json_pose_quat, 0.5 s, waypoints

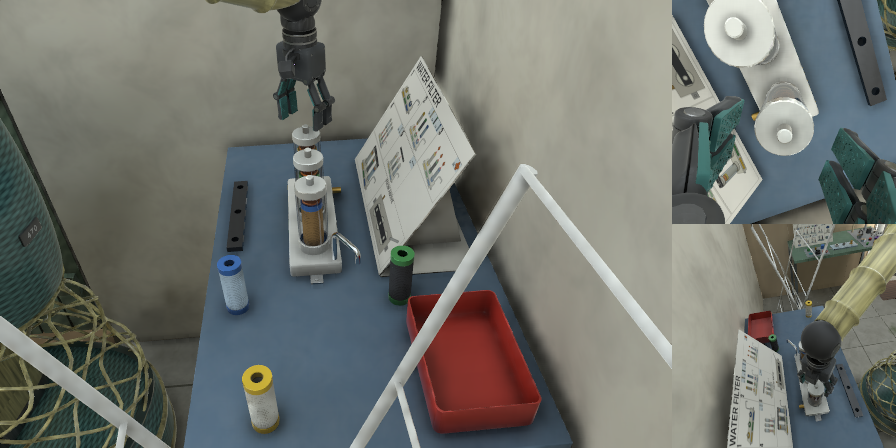R 702 249 220, -1 0 -100, -87 49 1, 76. Camera 870 -714 721, -9 77 -63, 100 9 -3
{"arm": {"position": [0.702, 0.249, 0.220], "rotation": [0.001, 0.503, -0.864, -0.003], "gripper": 0.076}}

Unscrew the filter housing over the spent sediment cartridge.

{"arm": {"position": [0.702, 0.250, 0.180]}}
